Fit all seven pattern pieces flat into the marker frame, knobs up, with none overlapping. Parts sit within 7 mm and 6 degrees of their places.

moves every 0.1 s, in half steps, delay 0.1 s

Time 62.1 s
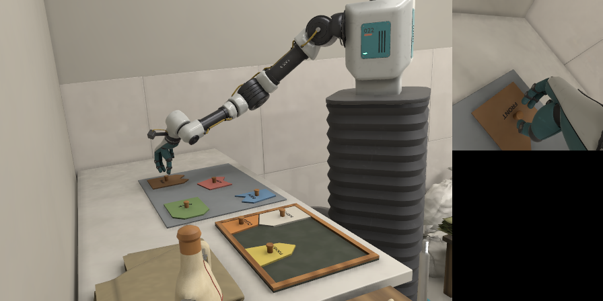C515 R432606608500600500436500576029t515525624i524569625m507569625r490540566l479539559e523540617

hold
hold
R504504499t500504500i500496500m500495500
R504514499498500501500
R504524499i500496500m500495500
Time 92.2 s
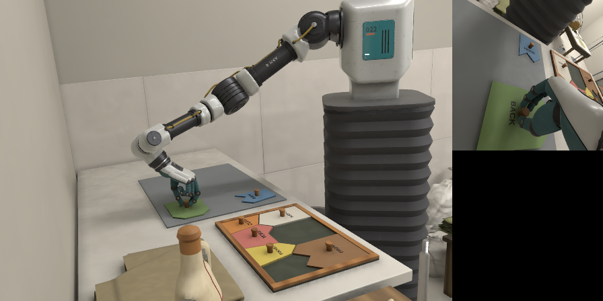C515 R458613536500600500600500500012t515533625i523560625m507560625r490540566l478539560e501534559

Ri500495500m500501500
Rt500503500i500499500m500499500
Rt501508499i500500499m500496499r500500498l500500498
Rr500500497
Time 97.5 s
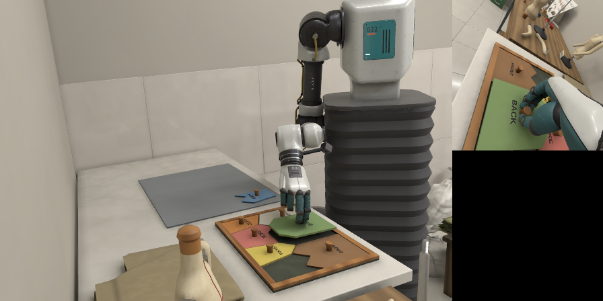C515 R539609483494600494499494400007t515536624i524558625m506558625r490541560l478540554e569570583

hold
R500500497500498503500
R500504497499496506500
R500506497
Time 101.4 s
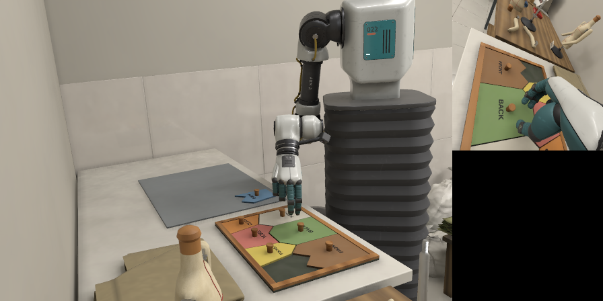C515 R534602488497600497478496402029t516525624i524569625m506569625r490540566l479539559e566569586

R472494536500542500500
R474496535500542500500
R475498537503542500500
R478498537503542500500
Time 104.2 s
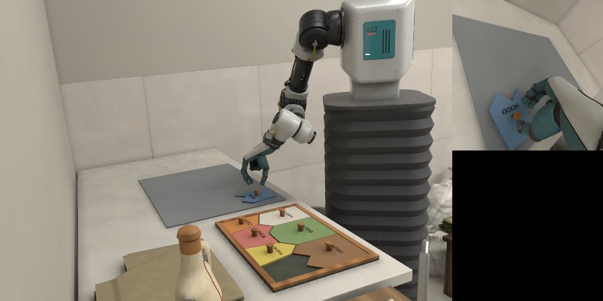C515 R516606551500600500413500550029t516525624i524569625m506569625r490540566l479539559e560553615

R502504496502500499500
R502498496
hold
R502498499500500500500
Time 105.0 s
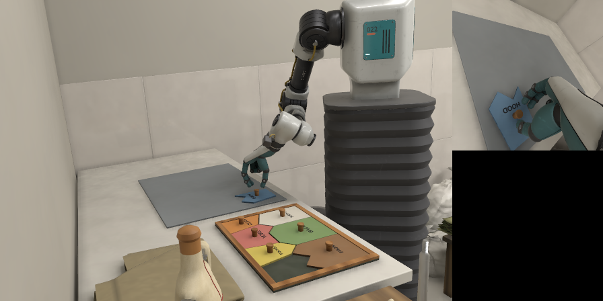C515 R516608551500600500413500550028t515525624i524568625m506568625r490540566l479539559e560554615

R501522494498500501500t500504500i500496500m500495500
R502526496t500504500i500496500m500495500
R502522496t500504500i500496500m500495500
R502514496i500495500m500495500
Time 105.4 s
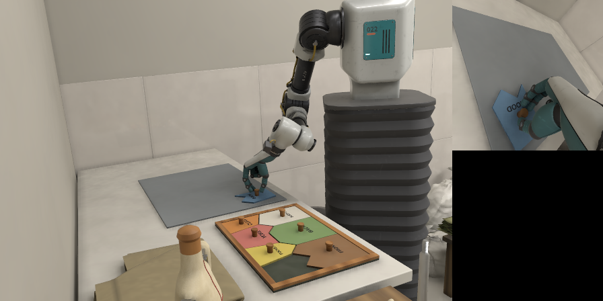C515 R516613550500600499413500550016t515531624i524563625m506561626r490540566l479539559e562555614

R500506497t500504500i500495500m500494500
Rt500504500i500495500m500494500
Rt500504500i500495500m500494500
Rt500499500i500495500m500500499
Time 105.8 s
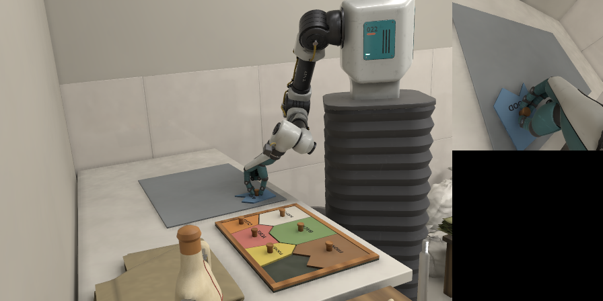C515 R516614550500600499413500550008t515533625i524557626m506556626r490540566l479539559e563555614

Rt500503499i500499499m500498498
Rt500507498i499499499m500497498r500500498l500500498
Rt501507498i499500499r500500497
Rl501500497
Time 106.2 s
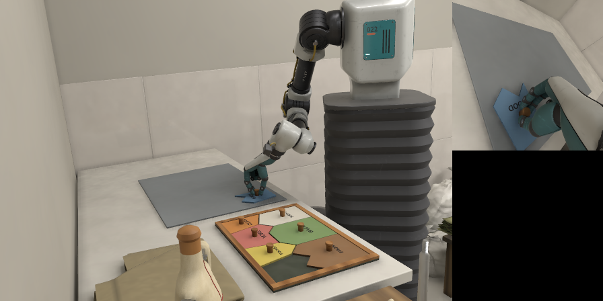C515 R516614550500600499413500550007t515534624i524557625m506556625r490540564l478539558e563555614

Ri500498499r500500497
Rt500504499r500501498
hold
hold
hold
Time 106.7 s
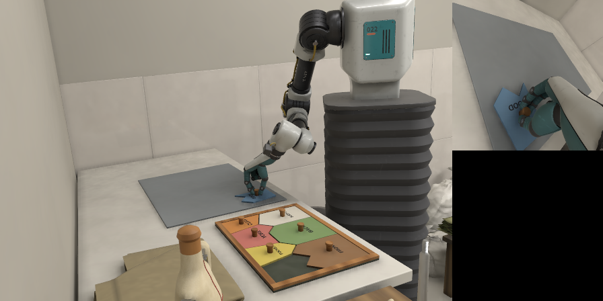C515 R516614550500600499413500550007t515534624i524557625m506555625r490541562l479539556e563555614

R499500496
R498500494
R499500496r500500499l500501499
hold
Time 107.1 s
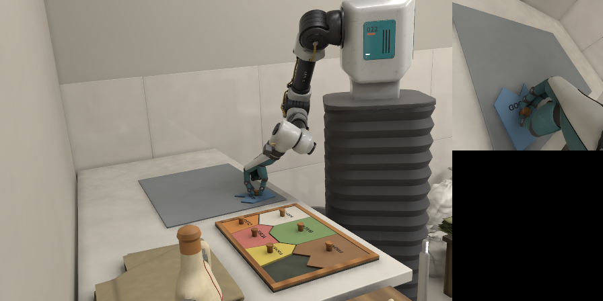C515 R515614550500600499413500550007t515534624i524557625m506555625r490541562l479539556e562555613

hold
R502496499
R500490497
R500472497
R502452493500496500500
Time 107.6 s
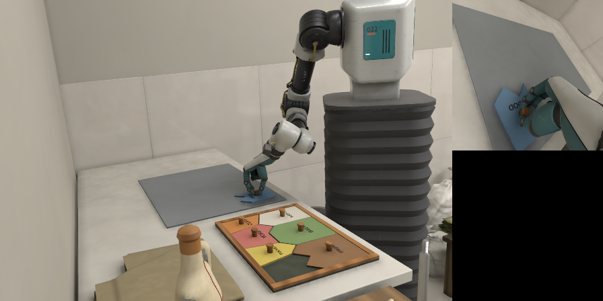C515 R515612550500600499413500550007t515534624i524557625m506555625r490541561l479540555e561555614

R504436479500484500500
R504430462500472500500
R504446452498462501500
R506468448498458501500
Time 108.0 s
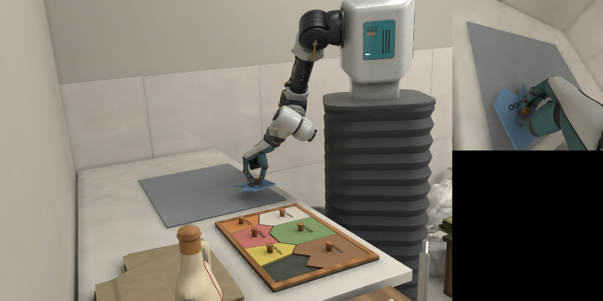C515 R516600544500600499406500535007t515534624i524557625m506555625r490541561l479540555e560555613

R507486447500458500500
R506494445500458500500t500506499
R505498446498458501500
R506498448498458501500r500501499
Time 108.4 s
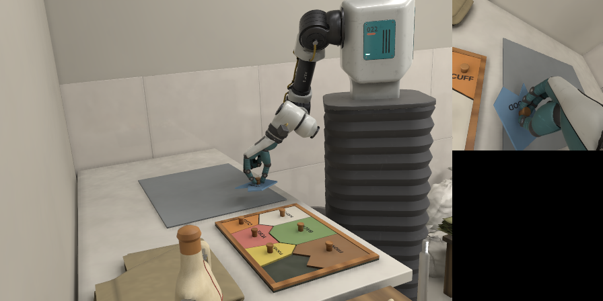C515 R516599534500600498400500507007t515534624i524557625m506555626r490541561l479540555e563557610

R506498448500458500500l500500499
R506498448500458500500
R505498446498458501500
R506498448498458501500
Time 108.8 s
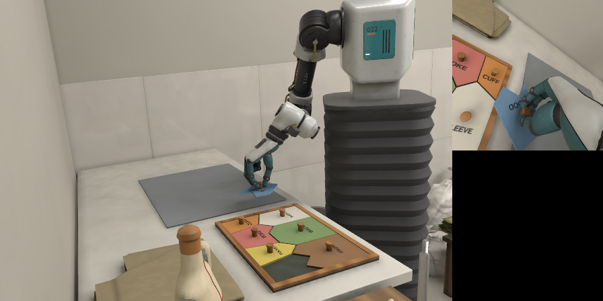C515 R517599524500600499402500478007t515534624i524557625m506556626r490542560l478540554e562559607

R507496447500458500500
R506496448500460500500
R505498446499458498500
R505498446497458500500
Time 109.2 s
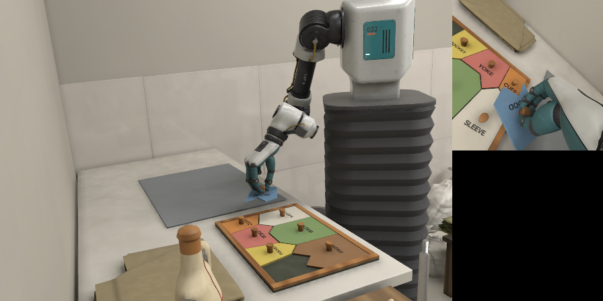C515 R518599514501600498412500452007t515534624i524557625m506556626r490542560l478540554e559561604

R506498448499458498500
R507496447500458500500
R506496445500458500500
R505498446498460501500
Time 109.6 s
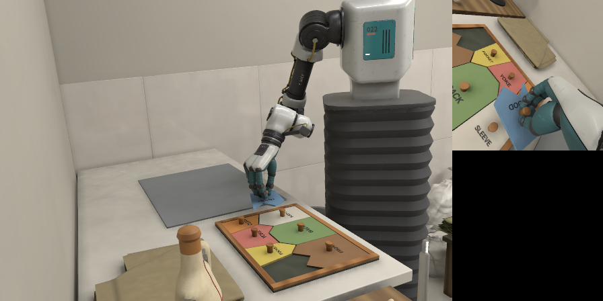C515 R519599504501600499430500429007t515534624i524557625m506556626r490542560l478540554e553562600

R505498446499458498500
R506498448499458498500
R506496448499458498500
R507498447499458498500
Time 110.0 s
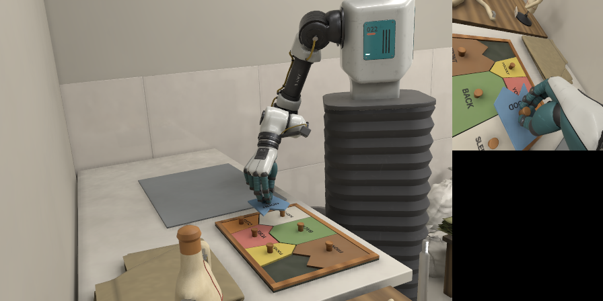C515 R520599494503600499453500412007t515534624i524557625m506556626r490542560l478540554e545562594

R505498446500458500500
R506496445500458500500
R505496446500458500500
R506496448499458498500
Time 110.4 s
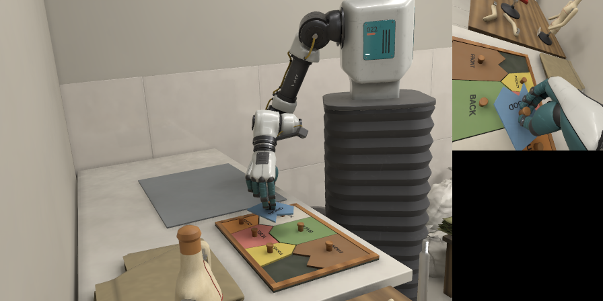C515 R520599484503600500480500402007t515534624i524557625m506556626r490542560l478540554e539563585

R506498448499458498500
R506498448499458498500
R506498448500460500500
R506496448498458501500
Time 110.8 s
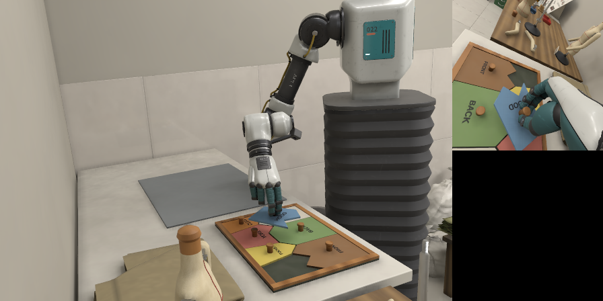C515 R521599474504600500508500400007t515534624i524557625m506556626r490542560l478540554e535563573

R506496448500458500500
R506496448499458498500
R506496448499458498500
R507498450499458498500
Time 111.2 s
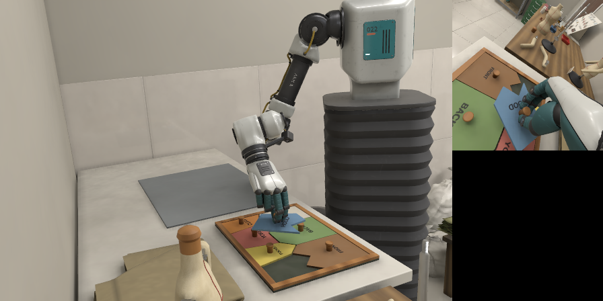C515 R522599464504600501536500407007t515534624i524557625m506556626r490542560l478540554e534563559

R507496450500458500500
R506496448500460500500
R506496448500460500500
R504498449500458500500
